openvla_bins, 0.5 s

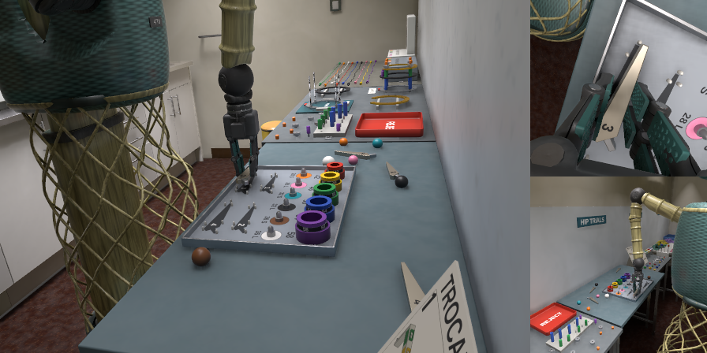R -48 -24 1145, 10 93 35, 98 -3 -20, 24. Base. Camera 431, -9 -93 -35

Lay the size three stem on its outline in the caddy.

127 131 127 129 127 127 0 128 128 128
